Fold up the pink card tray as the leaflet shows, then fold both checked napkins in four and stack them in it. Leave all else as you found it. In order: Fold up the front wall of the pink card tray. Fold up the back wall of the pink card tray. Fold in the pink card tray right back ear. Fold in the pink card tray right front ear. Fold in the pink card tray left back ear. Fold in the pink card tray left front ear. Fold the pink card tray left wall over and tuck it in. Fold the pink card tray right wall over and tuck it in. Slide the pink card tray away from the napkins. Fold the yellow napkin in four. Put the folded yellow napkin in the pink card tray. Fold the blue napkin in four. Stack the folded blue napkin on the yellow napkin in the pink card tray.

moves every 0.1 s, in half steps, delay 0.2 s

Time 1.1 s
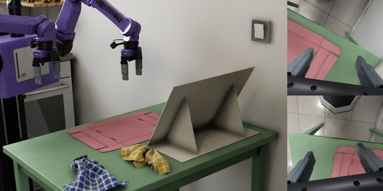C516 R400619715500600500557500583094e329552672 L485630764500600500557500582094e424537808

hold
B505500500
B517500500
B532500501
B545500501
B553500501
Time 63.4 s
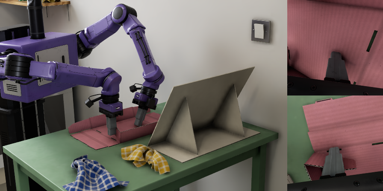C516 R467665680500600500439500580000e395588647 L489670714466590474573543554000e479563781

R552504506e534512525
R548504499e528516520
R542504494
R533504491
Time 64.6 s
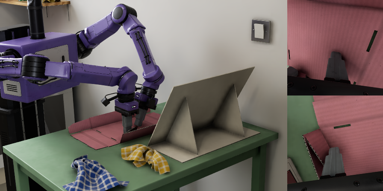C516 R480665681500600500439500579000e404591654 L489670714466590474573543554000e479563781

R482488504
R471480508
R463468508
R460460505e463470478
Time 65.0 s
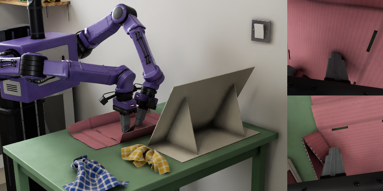C516 R477663682500600500439500580000e401589652 L489670714466590474573543554000e479563781

R454456507e461472477
R447462513
R435472526
R422484539
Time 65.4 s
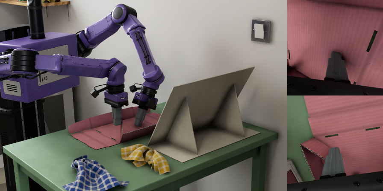C516 R467655685501600500439501580000e394584648 L489670714466590474573543554000e479563781

R413494548e454478482
R410502551e456484483
R410508553e464488487
R410510553e470486491
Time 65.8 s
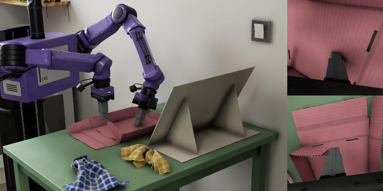C516 R453653692501600499439501580000e386579645 L489670714466590474573543554000e479563781

R411512555e475486494
R411516557e480488496
R415526556e491494499
R425538554e505500503
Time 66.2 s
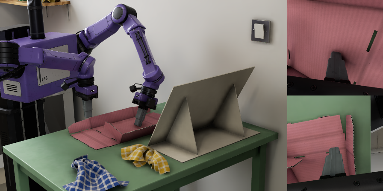C516 R436654702501600499439501580000e381576644 L489670714466590474573543554000e479563781

R448548540e515510501
R472554524e522520503
R491546509e516520499
R501532502e513516500
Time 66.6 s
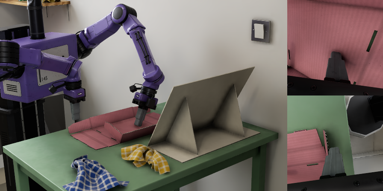C516 R425662710500600499439501580000e383578644 L489670714466590474573543554000e479563781

R504516499
hold
hold
hold
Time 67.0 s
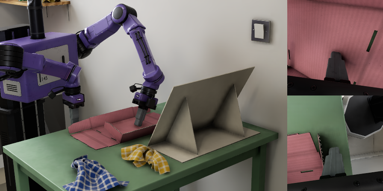C516 R425665710500600500439500580000e384580644 L489670714466590474573543554000e479563781

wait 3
R505500496
hold
hold
R506502498
hold
hold
R509502491
R515502480
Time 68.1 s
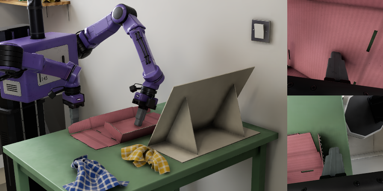C516 R425665710500600500439500580000e384579644 L489670714466590474573543554000e479563781

R522502470
R527502461
R532502456
R534504455e481512487
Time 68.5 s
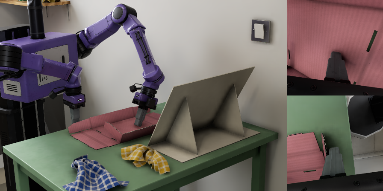C516 R427665707500600500439500579000e382580643 L489670714466590474573543554000e479563781

R537504458e489514491
R542504463e499512496
R547502470e509508501
R551502475
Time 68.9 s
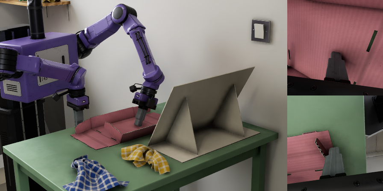C516 R432665700500600500439500579000e380582641 L489670714466590474573543554000e479563781

R554502484
R556504490
R555504501
R553504508
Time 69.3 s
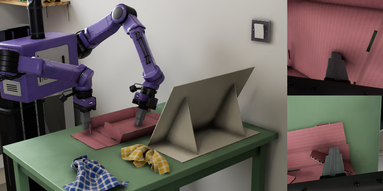C516 R440665696500600500439500579000e384583643 L489670714466590474573543554000e479563781

R552502516e540506520
R549502522e541506522
R545502527e539506523
R539504534
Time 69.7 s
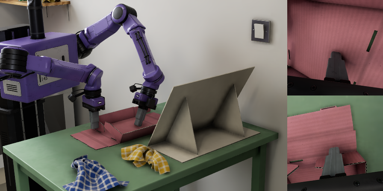C516 R449665698500600500439500580000e391583646 L489670714466590474573543554000e479563781

R532504538
R527502542
R520502542
R515502537
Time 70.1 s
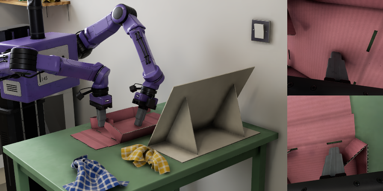C516 R454665705500600500439500580000e398583651 L489670714466590474573543554000e479563781

R509504528
R507504521e511504509
hold
hold
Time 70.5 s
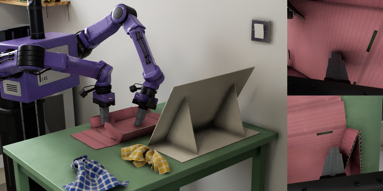C516 R456665711500600500439500580000e402582655 L489670714466590474573543554000e479563781

hold
hold
R507502496
R512502492
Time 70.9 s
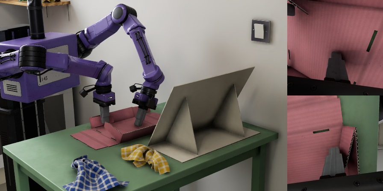C516 R456665712500600500439500580000e402583655 L489670714466590474573543554000e479563781

R524502484
R535502473
R542502467502500499500
R546502466503500497500e497516492
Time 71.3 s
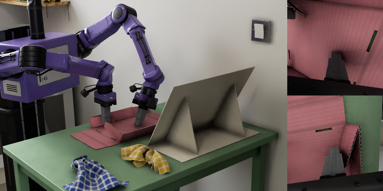C516 R459665710500600500439500579000e402583655 L489670714466590474573543554000e479563781

R545504464508500491500e487524481
R545506464511500484500e479528473
R545508464515500480500e470528468
R544510467516500478500e471530470
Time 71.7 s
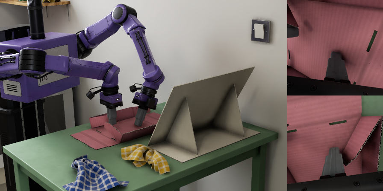C516 R466665705505600504439500579000e401587653 L489670714466590474573543554000e479563781

R535516473513500483500e477530476
R524520484509500489500e487526485
R512520492
R507514496
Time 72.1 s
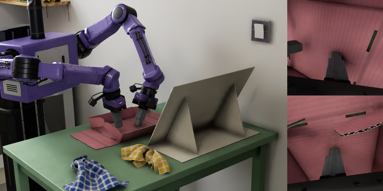C516 R472667700516598512439500579000e397592648 L489670714466590474573543554000e479563781

hold
hold
hold
hold
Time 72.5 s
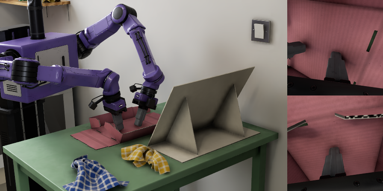C516 R472668700517598512439501579000e396593648 L489670714466590474573543554000e479563781

hold
R506506498
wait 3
R503506497
R503510497
R503516497
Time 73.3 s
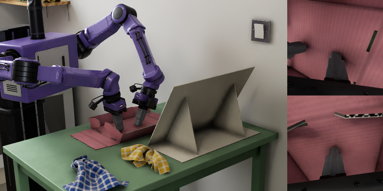C516 R472669700517598512439501579000e397593648 L489670714466590474573543554000e479563781

R505518496
R506520498
R506524498
R506526498
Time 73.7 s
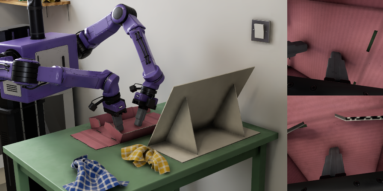C516 R472670700517598512439501579000e397593648 L489670714467590474573543554000e479563781

R506528498
L500532500
hold
R506528498503500501500
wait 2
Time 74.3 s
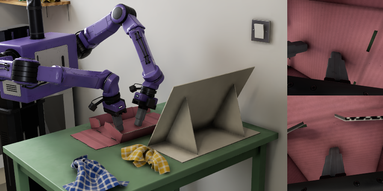C516 R472670700517598512439501579000e397593648 L489670714467591473573542554000e479564781

L504514499
R506530498 L503518501
L504504501504500501500
L511488501508500497500
R506528498 L525474498514500491500
L540466493518500484500
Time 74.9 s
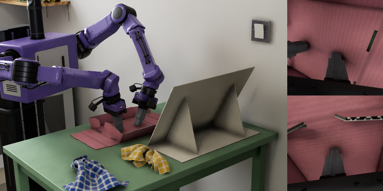C516 R472670700516598512439500579000e397593648 L489669714467591475573541555000e478563781

R506526498 L549466490522500476500
L555470488522500472500
L559472489523500469500
L559474489522500470500
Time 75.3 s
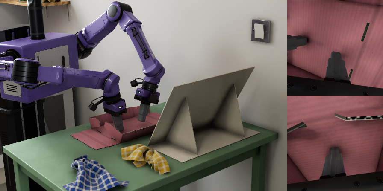C516 R472670700516598512439500579000e397593648 L495663713477596485577528558000e471558775

L565476487518498471500
L573480484513498475500
R506526498 L586490480504500480500
L597498474497500484500
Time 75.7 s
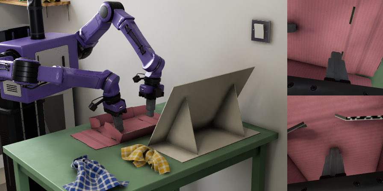C516 R472670700516598512439500579000e397593648 L506658711495600496579506561000e464558767

L602504472489500487500
L599506473488500489500
L575506479489500491500
L550506485
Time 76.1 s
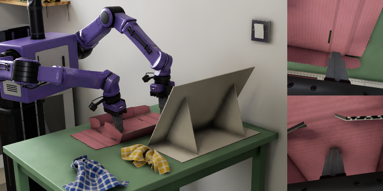C516 R472670700516598512439500579000e397593648 L524657707506600494579500561000e469566765

hold
L513504496
hold
hold
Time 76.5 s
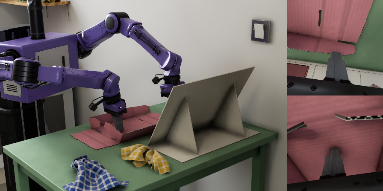C516 R472670700516598512439500580000e397593648 L529657705508599491579499561000e472569765

hold
hold
L506506498
L507510496
L509510495
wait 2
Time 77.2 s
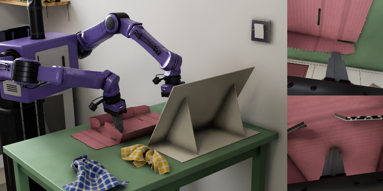C516 R472670700516598512439500580000e397593648 L530657705508599491579499561000e472570765

hold
L509506495
L512508492498500501500
L523516486
L530526482
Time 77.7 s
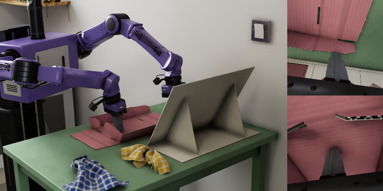C516 R472670700516598512439500580000e397593648 L531657704508599490579499561000e473571765

L526540483498500501500
L517546488
L510540492
L507528496
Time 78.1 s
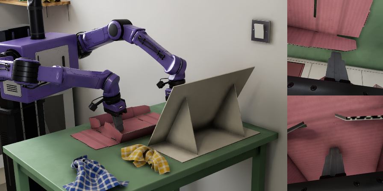C516 R472670700516598512439500580000e397593648 L534663702508599489579500561000e475578763

hold
hold
hold
L500504506506500504500
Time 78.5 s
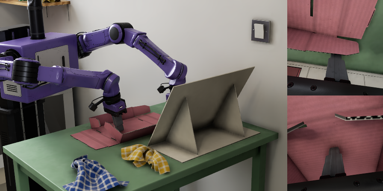C516 R472670700516598512439500580000e397593648 L534666702508599489579500561000e476580763

L495504516511500509500
L487506530516500511500
L481506538517500513500
L476506542514500510500
L473506540
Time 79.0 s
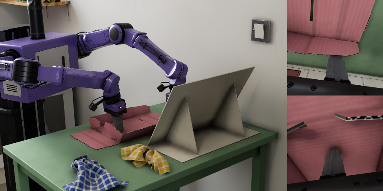C516 R472670700516598512439500580000e397593648 L532665705504600495579500561000e476580763

L470506535503500503500
L466504530
L463504523
L461504517
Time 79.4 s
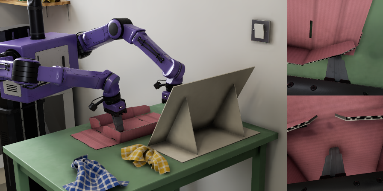C516 R472670700516598512439500580000e397593648 L527666712500600499579500561000e474572765

L459504509
L456504502
L456504494
L456504489
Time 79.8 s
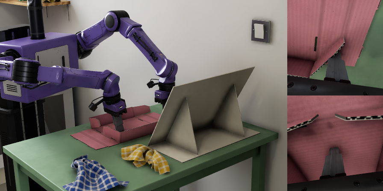C516 R472670700516598512439500579000e397593648 L519665715500600499579500561000e470565766

L460504482
L462506475
L468504466
L470504461
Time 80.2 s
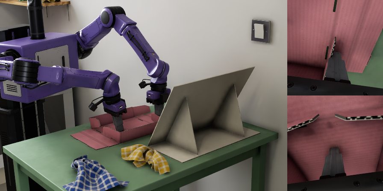C516 R472670700516598512439500579000e397593648 L511665714500600500579500561000e466562764

L477504457
L481504456
L487504456
L492504458e507520489
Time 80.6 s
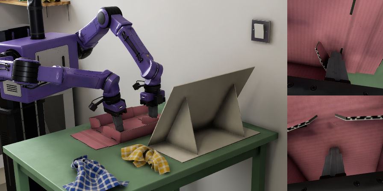C516 R472670700516598512439500579000e397593648 L505665707500600500579500561000e463563761

L497506467
L501504477
hold
hold
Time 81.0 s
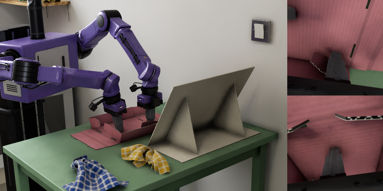C516 R472670700516598512439500579000e397593648 L503665701500600500579500561000e464566759

hold
hold
L505502503
L505496509
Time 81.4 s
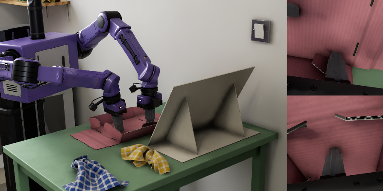C516 R472670700516598512439500579000e397593648 L503665700500600500579500561000e464567759

L505488522
L506478532
L511466539
L512458542
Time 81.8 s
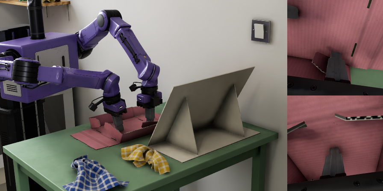C516 R472670700516598512439500579000e397593648 L503664702500600500579500561000e463563761

L510458549
L503462560
L496472575
L488484590
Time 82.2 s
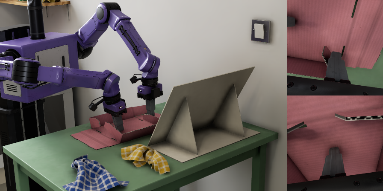C516 R472670700516598512439500579000e397593648 L504656711500600499579500561000e462555768

L481496601
L478504604
L475510603
L475514603
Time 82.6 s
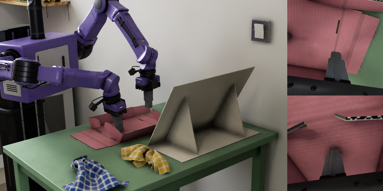C516 R472670700516598512439500579000e397593648 L501653727501600499579500561000e459545779

L473516604
L473518602
L469526597
L468536587
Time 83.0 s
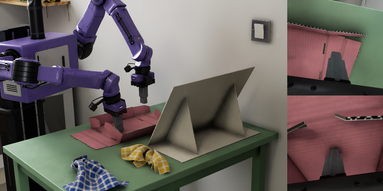C516 R472670700516598512439500579000e397593648 L495655748500600499579500561000e455539790

L475548563
L487554536
L496548514
L501534504
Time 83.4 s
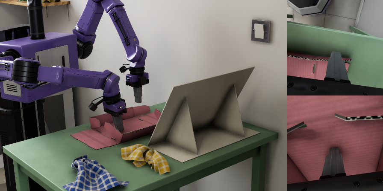C516 R472670700516598512439500579000e397593648 L489660760500600499579500561000e455538794

hold
L504508499
hold
hold
